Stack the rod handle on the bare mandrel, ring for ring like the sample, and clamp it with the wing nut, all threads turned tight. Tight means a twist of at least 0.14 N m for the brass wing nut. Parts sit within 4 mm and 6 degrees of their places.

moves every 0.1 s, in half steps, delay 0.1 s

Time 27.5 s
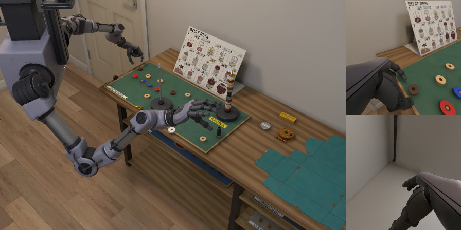C541 R530722498592518465517402492096t515488623i526605624m505606625r484606622l460602603e412779499 L436830756523587456416495447029t515484625i523423626m505457574r489460566l473462559e366743710

L500500500500500500500
hold
hold
L508502494
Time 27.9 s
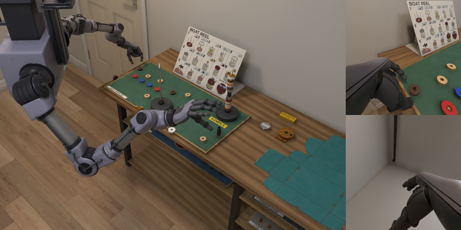C541 R530722498592518465517402492096t515488623i526605624m505606625r484606622l460602603e412779499 L436830757523587456416495446029t515484625i523423626m505457574r489460566l473462559e366743710

L515506487
L523520481
L525532480
L519536485
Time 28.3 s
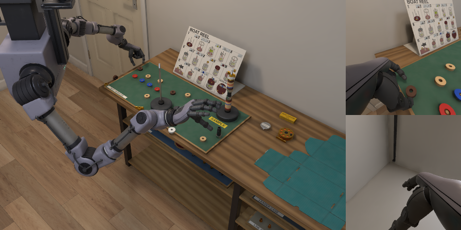C541 R530722499592518465517402492096t515488623i526605624m505606625r484606622l460602603e412779499 L439833754523587456416495446029t515484625i523423626m505457574r489460566l473462559e366745709

L510532493t500497500i500502500
L502524499t500496500i500503500
L500516500t500491499i499508499m500500499r500500499l500500499
Lt500499500i500502500m500500501r500500501l500501500
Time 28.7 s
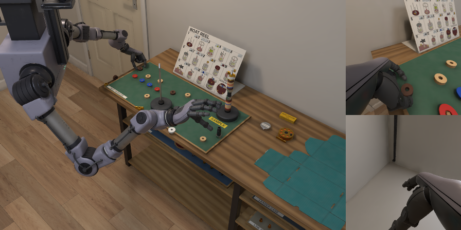C541 R530722498592518465517402492096t515488623i526605624m505606625r484606622l460602603e412779500 L441839752523587456416495446024t515481625i523426626m505457574r489460566l473462559e371752706

L500502500m500500501r500500501
Ll500500501
Lt500499500i500502500
Lt499495500i499506500
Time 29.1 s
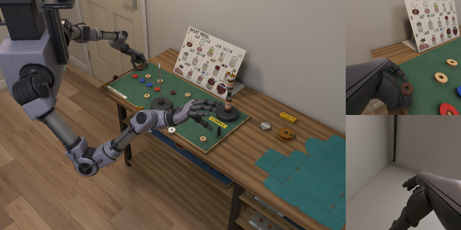C541 R530722498592518465517402492096t515488623i526605624m505606625r484606622l460602603e412779499 L441839752523587456416495446022t516479624i523427626m505457575r489460566l473463559e372753705

hold
Lt499495500i499506500
Lt499494500i499506500
Li499506500
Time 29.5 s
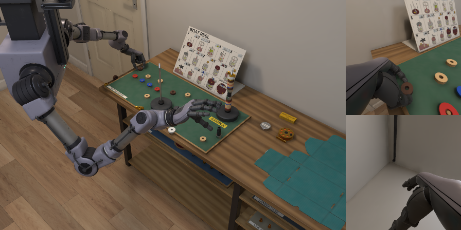C541 R530722498592518465517402492096t515488623i526605624m505606625r484606622l460602603e412779499 L441839752523587456416495446016t515477625i522434626m505457575r489460566l473462560e372753705

Lt500495499i500504499m500500499r500500499l500500499
Lt500489497i499509497m500500497r500500497l500500498
Lt501484496i499513495l500500497
Lt501483496i499513495m500500497r500500497
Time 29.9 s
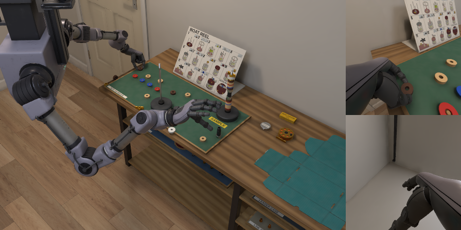C541 R530722498592518465517402492096t515488623i526605624m505606625r484606622l460602603e412779499 L441839752523587456416495446014t515476625i522436626m505456573r489460564l473462558e372753705

Lt501482496i499515495m500500497r500500497l500500498
Lt502483496m500500497r500500497l500500498
Lm500500497r500500497l500500498
Lm500500497r500499497l500500498
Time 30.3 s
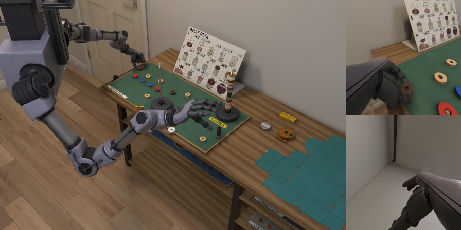C541 R530722498592518465517402492096t515488623i526605624m505606625r484606622l460602603e412779499 L441839752523587456416495446014t515475625i522437626m505456569r489460561l473462556e372753705

hold
Lm500500497r500499497l500499498
L500498500
L500488500
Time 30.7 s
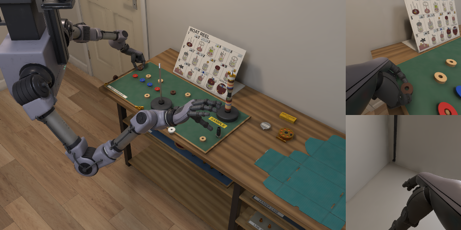C541 R530722498592518465517402492096t515488623i526605624m505606625r484606622l460602603e412779499 L441839752523587456416495446013t515475625i522436626m505456565r488458557l473462553e372753705

L500472500t502486497i499512496m500499498r500499499l500499498
L503450498498502501500t503491498i499508498
L511434488497506502500t503492498i499507498m500499500r500499500l500499499
L527422469495512506500t503490498i499509498r500500501
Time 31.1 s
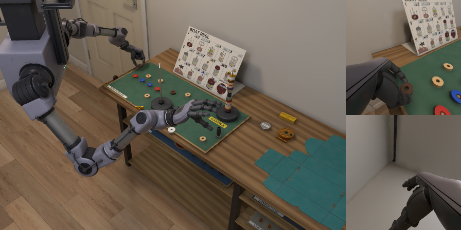C541 R530722498592518465517402492096t515488623i526605624m505606625r484606622l460602603e412779499 L442832752522587455415494447014t514475625i522436626m505455563r488458556l472461551e367747708

L541422450493518507500t502489498i499510497
L549424434491524509500t502487497i499512496
L550430428492526510500t503486497i499514496m500500499r500500499
L552430425494526509500t503485496i499515495
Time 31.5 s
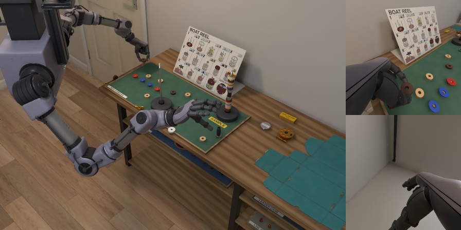C541 R530722498592518465516402492096t515488623i526605624m505606625r484606622l460602603e412779499 L450815740510586449409486460014t514475624i522436626m505455564r488458557l472460551e365732715

L551434423495526506500t503484496i499516495
L550434421493526505500
L549434420495524503500
L547434416497522502500r500499500
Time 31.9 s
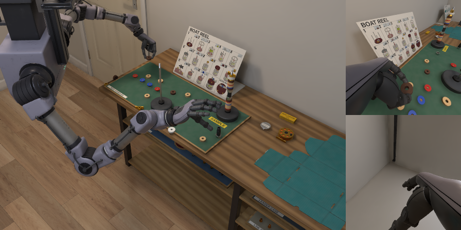C541 R530722498592518465516402492096t515488623i526605624m505606625r484606622l460602603e412779500 L460801723495584446404481479014t514474624i522436626m505455563r488458556l472460551e369725716

L542438417497520500500
L541438415498518497500
L540436414499516496500
L538438415501516494500
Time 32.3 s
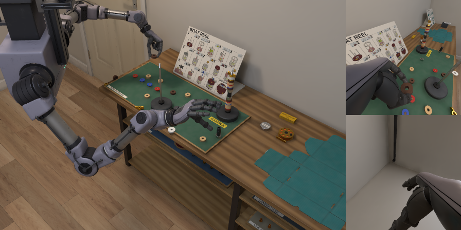C541 R530722498592518465516402492096t515488623i526605624m505606625r484606622l460602603e412779500 L469787705488584447402481493014t514474624i522436626m505455563r488457556l472460551e371726716

L536436412501516492500
L532436409500514490500
L529440412500512490500
L525446414502510489500
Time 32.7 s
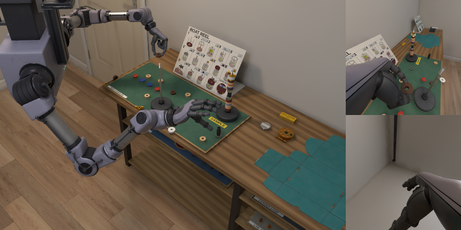C541 R530722498592518465516402492096t515488623i526605624m505606625r484606622l460602603e412779500 L476773687487585449401487503014t514474624i522436626m505455563r488457556l472460551e375734714

L521452415502508489500
L512466426501504492500
L506482442500502493500
L501494460499502496500
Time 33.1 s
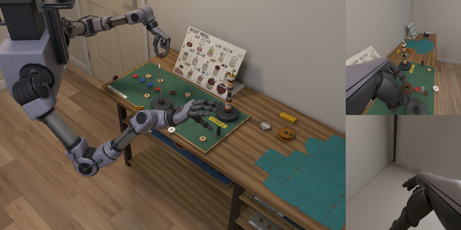C541 R530722498592518465516402492096t515488623i526605624m505606625r484606622l460602603e412779500 L480764670491587451400494507014t514474624i522436626m505455563r488457556l472460551e382745708

L497504478t504485497
L497504492t504490498i499511496l500499499
L499502498t504492499i499508498l500499500
Lm500500501r500501501l500500501
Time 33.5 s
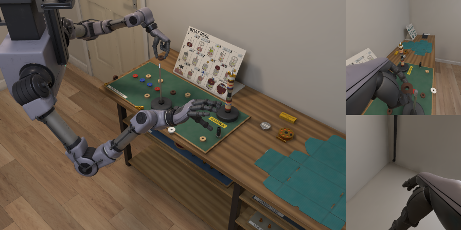C541 R530722498592518465517402492096t515488623i526605624m505606625r484606622l460602603e412779499 L480765666492587451400495508014t516475625i522436626m505455563r488457556l472460551e383749706

Lt502491498
L499500498i499509497m500501502r500501502l500501501
L497502492
L497504485
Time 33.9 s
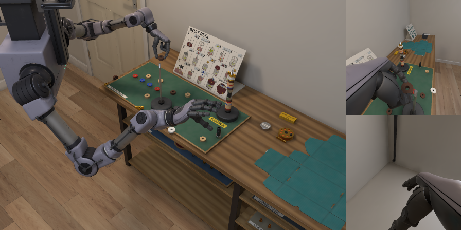C541 R530722498592518465517402492096t515488623i526605624m505606625r484606622l460602603e412779499 L480765665492587451400495508014t517475625i522436626m505456565r488458557l472460552e383749706

L495506479501500502500
L495504479
L496504481
L497504485t500491499i499508498
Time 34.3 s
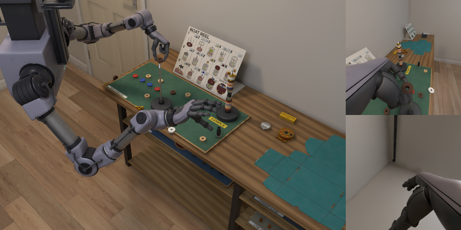C541 R530722498592518465517402492096t515488623i526605624m505606625r484606622l460602603e412779499 L479766661491587452400494508014t517475625i522436626m505456565r488458558l472461552e383753704

L496504491
L498506497
L500506500
L501508502
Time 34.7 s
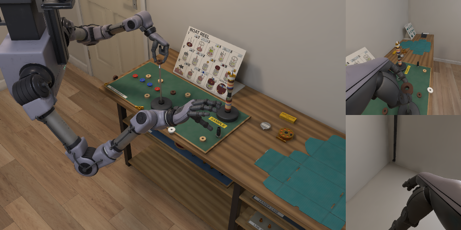C541 R530722498592518465517402492096t515488623i526605624m505606625r484606622l460602603e412779499 L478767659491587452400494508014t515475625i522435626m505456565r488458558l472461552e383755702

L500508500
L500510500
L500512500t502491498i499509497
L500514500t502492498
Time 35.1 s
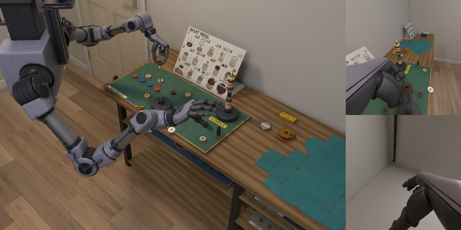C541 R530722498592518465517402492096t515488623i526605624m505606625r484606622l460602603e412779499 L478769660491587452401494508014t515475625i522436626m505456565r488458558l472461552e383756702

L500518500
L500526500t502491498i499508498
L500536500
L500546500
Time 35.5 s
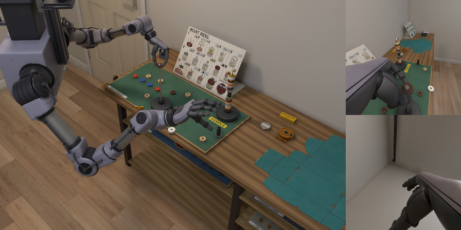C541 R530722498592518465517402492096t515488623i526605624m505606625r484606622l460602603e412779499 L478773660491587452401494508014t516476625i522436626m505456565r488458558l472461552e382758700

L500556500
L500566500
L500578500
L500584500
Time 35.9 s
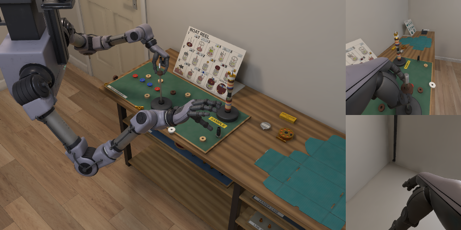C541 R530722498592518465517402492096t515488623i526605624m505606625r484606622l460602603e412779499 L478786660491587451401494508014t516475625i522436626m505456565r488458558l472461552e380765695

L500586500t501490498i499509497
L500586500t501489498i499511497m500499499r500500499
L502584499t501487497i499512496l500500499
L500586500t502485497i499513496m500499498r500499498l500499499
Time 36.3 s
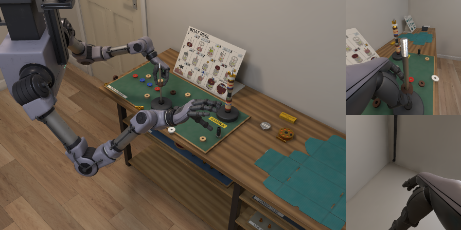C541 R530722498592518465517402492096t515488623i526605624m505606625r484606622l460602603e412779499 L478805660491587451401494508014t515475625i522436626m505455564r488458557l472461552e377774686

L500580500t503484496i499514495
L500572500t503483496i499515495
L500560500
L500546500
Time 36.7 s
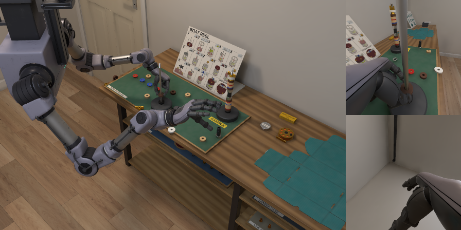C541 R530722498592518465517402492096t515488623i526605624m505606625r484606622l460602603e412779499 L478820659491587451401494508014t515475625i522436626m505455563r488457556l472460551e377780678

L501534502t503487497i499512496
L501524502t502491498i499508498
L500516500t502492498m500500501r500500501
L500508500i499508498m500501501r500501501l500501501
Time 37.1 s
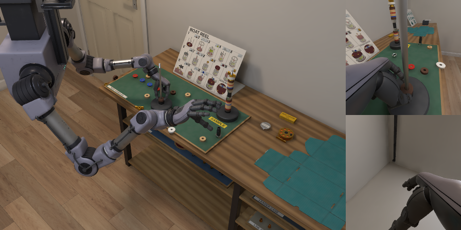C541 R530722498592518465517402492096t515488623i526605624m505606625r484606622l460602603e412779499 L478828660491587451401494508015t515475625i522436626m505455563r488457556l472460551e378782674

L500504500m500501502
L500504500r500501501
hold
hold
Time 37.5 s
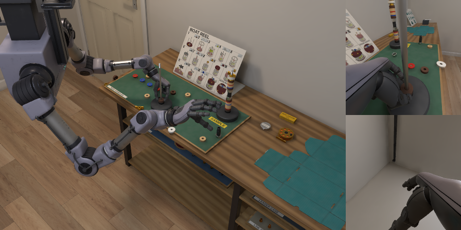C541 R530722498592518465517402492096t515488623i526605624m505606625r484606622l460602603e412779499 L478829659491587452401494508014t515475625i522436626m505456565r488458557l472461552e378783673

Lt502492499i499507498
Lt501496499i500503499
Lt499500500i500499500
Lt500501500
hold
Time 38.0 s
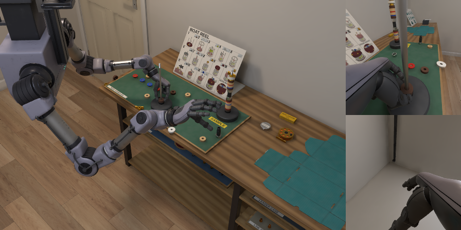C541 R530722498592518465517402492096t515488623i526605624m505606625r484606622l460602603e412779499 L478829659491587452401494508016t515476625i522435626m505456565r488458557l472461552e378783673

Lt500501500i500499500
Lt500502500i500498500
Lt500505500i500494500m500500501r500500501l500500501
Lt500504500i500494500m500501505r500501504l500501504
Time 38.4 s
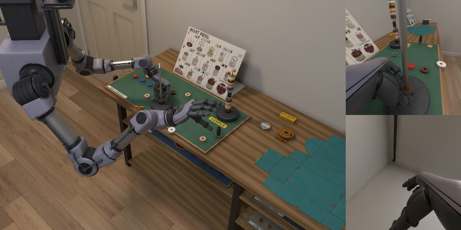C541 R530722498592518465517402492096t515488623i526605624m505606625r484606622l460602603e412779499 L478829659491587452401494508019t515478625i522433626m505456565r488458557l472461552e378783673

Lt500501500m500500506r500501505l500501505
Lt500499500m500500506r500501505l500501504
Lt500498500m500500504r500501504l500501503
Li500501500m500500503r500501503l500501502
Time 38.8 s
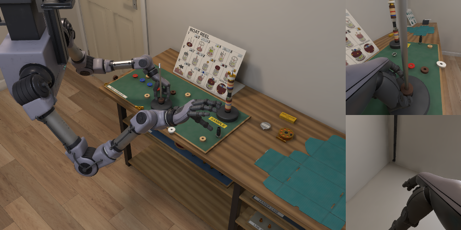C541 R530722498592518465517402492096t515488623i526605624m505606625r484606622l460602603e412779499 L478829659491587452401494508023t515481625i523428626m505456571r489459563l473462557e378783673

L502500506t500502500i500497500r500500502
L504498517t500504500i500496500l500500501
L510494535
L514486551
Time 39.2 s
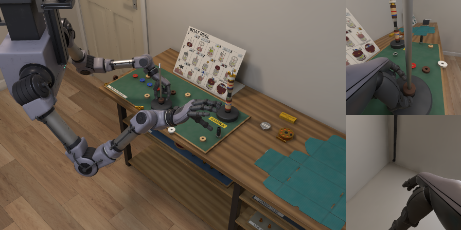C541 R530722498592518465517402492096t515488623i526605624m505606625r484606622l460602603e412779499 L479829662491587452401494508026t515482625i523425626m505456574r489460566l473462559e378782674

L513484571501504502500
L506486586501508502500
L496494596500514503500
L484502599500520503500
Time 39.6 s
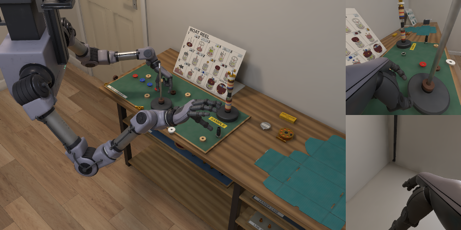C541 R530722498592518465517402492096t515488623i526605624m505606625r484606622l460602603e412779499 L481827675489587452401493511028t515483625i523424626m505456574r489460566l473462559e383776682

L476508592500522500500
L471512581499520498500
L471514567499518498500
L475512552500514497500
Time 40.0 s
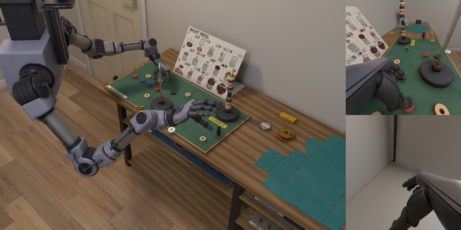C541 R530722498592518465517402492096t515488623i526605624m505606625r484606622l460602603e412779499 L475828696481586453404494527028t515483625i523424626m505456574r489460566l473462559e391767690

L482508534502510499500
L488504521500506500500
L494502509500504500500
L498500504
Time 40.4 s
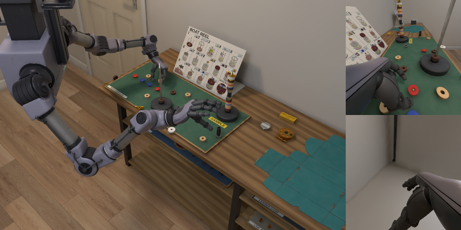C541 R530722498592518465517402492096t515488623i526605624m505606625r484606622l460602603e412779499 L471830703479587455406495533028t515483625i523424626m505456574r489460566l473462559e397763691

hold
hold
L500504490
L501508480
L501520473
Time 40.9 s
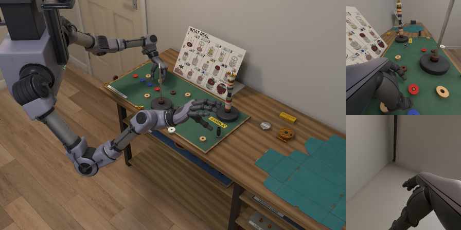C541 R530722499592518465517402492096t515488623i526605624m505606625r484606622l460602603e412779499 L471830703479587455406495534028t515483625i523424626m505456574r489460566l473462559e397763691

L499530471
L500534478
L499532488t500498500i500502500
L500524497
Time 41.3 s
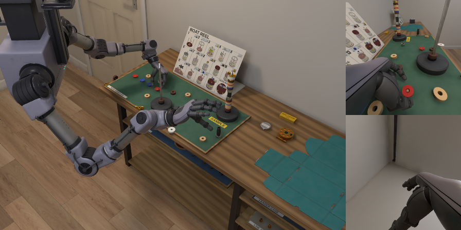C541 R530722498592518465517402492096t515488623i526605624m505606625r484606622l460602603e412779499 L471836697479587455406495534028t515483625i523424626m505456574r489460566l473462559e396767688

L502516499t500498500
hold
hold
hold
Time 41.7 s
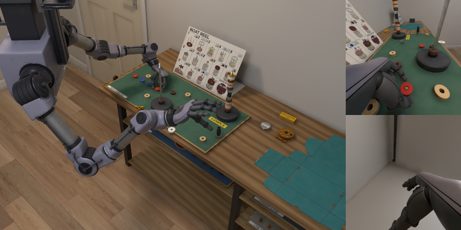C541 R530722498592518465517402492096t515488623i526605624m505606625r484606622l460602603e412779499 L471839697479587455406495534025t515481625i523426626m505456574r489460566l473462559e398767686

Lt500496500i499505500
Lt500495500i499507500
Lt500495500i499507500
Lt500495500i499507500
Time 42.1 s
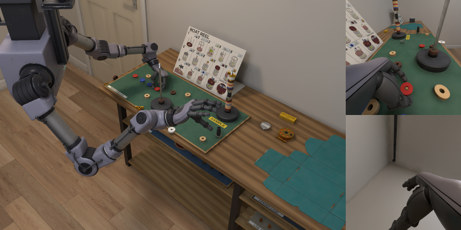C541 R530722498592518465517402492096t515488623i526605624m505606625r484606622l460602603e412779499 L471839697479587455406495534022t515480625i523429626m505456574r489460566l473462559e398767686

Lt500495500i499507500
Lt500498499i500503499
Lt500493498i499507497m500500499
Lt501487497i499512496m500500497r500500497l500500498
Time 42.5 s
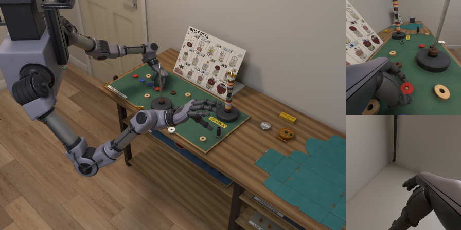C541 R530722498592518465517402492096t515488623i526605624m505606625r484606622l460602603e412779499 L471839697479587455406495534015t515476625i522435627m505456574r489460566l473462559e398767686

Lt501488498i499511497
Lt501492498i499506498m500500497r500500497l500500497
Lm500500497r500500497
Lm500500497l500500498
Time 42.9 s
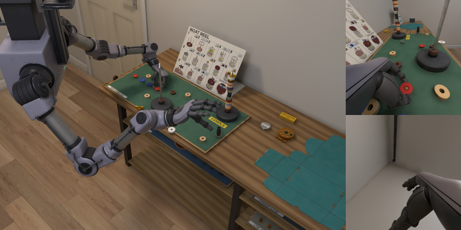C541 R530722498592518465517402492096t515488623i526605624m505606625r484606622l460602603e412779499 L471839697479587455406495534014t514475624i522436626m505456570r489460562l473462557e398767686

Lt502493499m500500497r500500497l500500498
hold
Lm500500497r500499498l500499498
L501494502
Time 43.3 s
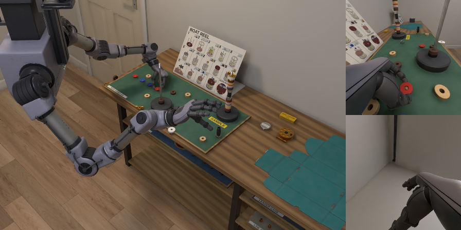C541 R530722498592518465517402492096t515488623i526605624m505606625r484606622l460602603e412779499 L471839697479587455406495534014t515475624i522435625m505456567r489460559l473462554e398767686

L501486502
L501468502
L502446499501498502500
L504424492
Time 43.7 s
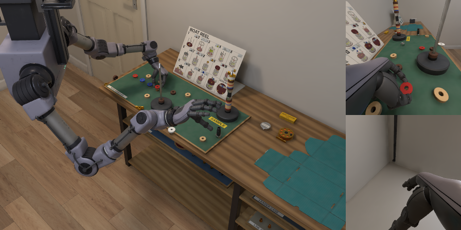C541 R530722498592518465517402492096t515488623i526605624m505606625r484606622l460602603e412779499 L472834697479587455406495534014t515475624i522435625m505456565r488459558l473461553e396767688

L507408483501496502500i499508498r500499500l500499499
L512404475500494503500t501491498i499510498m500499499r500499499
L514400468498492504500t501489498i499511497r500499498l500499499
L516402464497492502500t502488497i499512496m500499499l500499499
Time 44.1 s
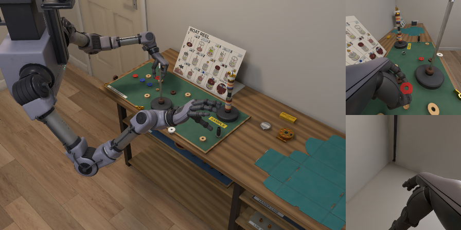C541 R530722498592518465517402492096t515488623i526605624m505606625r484606622l460602603e412779499 L474815693479587456405492530014t514475624i522436626m505455564r488458558l472461552e386763695

L518402463498492501500t503486497i499513496m500500499
L517404461498490501500t503485496i499514495l500500499
L516404460498488501500m500500499
L514406456500486500500
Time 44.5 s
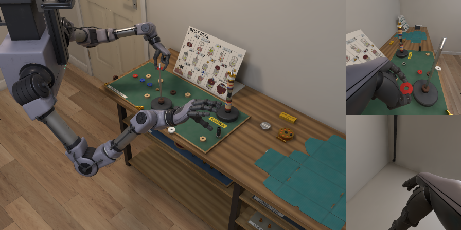C541 R530722498592518465516402492096t515488623i526605624m505606625r484606622l460602603e412779499 L477794685481587454403491523014t514475624i522436626m505455563r488458556l472460551e383757701

L514404454499486498500r500499499
L511412453498486497500
L508424455498488497500
L504440456498490497500
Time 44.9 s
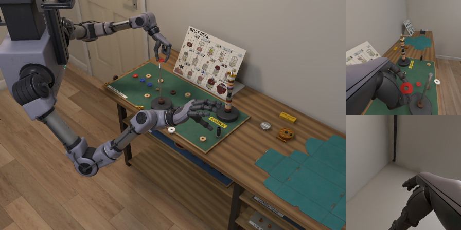C541 R530722498592518465516402492096t515488623i526605624m505606625r484606622l460602603e412779499 L480774675487587452401493513014t514475624i522436626m505455563r488457555l472460551e382751705

L501460460499492498500
L499480467499494498500
L497496475
L497504485t503487497i499512496
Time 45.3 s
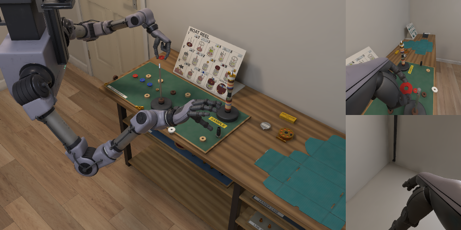C541 R530722498592518465517402492096t515488623i526605624m505606625r484606622l460602603e412779499 L480767667491587451400495508014t514475624i522436626m505455563r488457555l472460551e383750705

Lt503492499i499508498
Lt503493499i499507498m500500501r500501501
Lr500501502l500500501
Lm500500502
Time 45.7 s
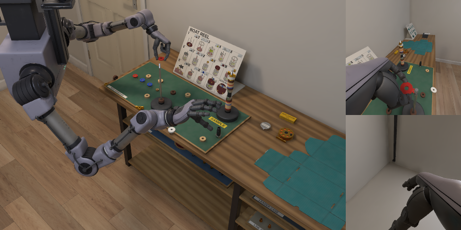C541 R530722498592518465517402492096t515488623i526605624m505606625r484606622l460602603e412779499 L480767666491587451400495508015t515476624i522436626m505455563r488457556l472460551e383751705

L498500497
L498502490
L495502482501500502500
L494502477
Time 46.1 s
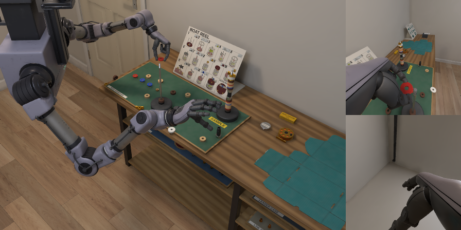C541 R530722498592518465517402492096t515488623i526605624m505606625r484606622l460602603e412779499 L480768664491587451400494508015t516476624i522436626m505455565r488458557l472460552e383752704

L494504477501500502500
L493504480501500502500
L495504486501500502500
L497506492
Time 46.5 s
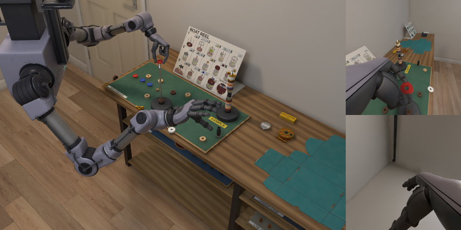C541 R530722498592518465517402492096t515488623i526605624m505606625r484606622l460602603e412779499 L478768660490587452401493508015t516476624i522436626m505455565r488458557l472460552e383756702

L500506497
L500506500
L500506500
L500508500
